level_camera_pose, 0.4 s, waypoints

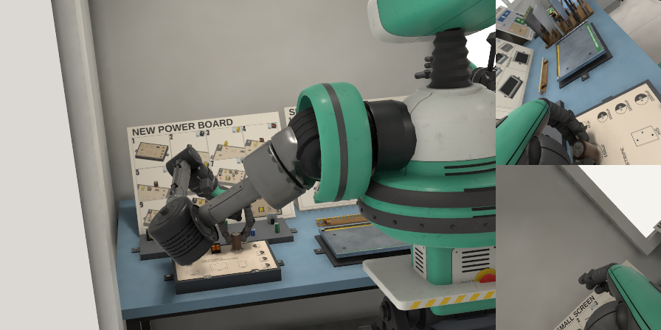R 406 298 1601, -90 5 43, 42 -11 90, 96, tips 15 -12 123, 21 106 124, 4 106 125, -13 107 122, -28 104 102. L -67 641 1451, 0 100 0, -93 0 -36, 17, tips 15 -30 124, 24 -62 125, 6 -62 125, -10 -42 56, -22 -42 51. Base. Camera 1505, -2 31 95, 100 6 0
R601575650410505543542489590096t500500500i500500500m500500500r500500500l500500500 L483660613500600500407500464017t500500500i500500500m500500500r500500500l500500500 B500500500

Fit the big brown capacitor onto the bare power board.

L484662613500600501407501464002t501490498i499505499m500504499
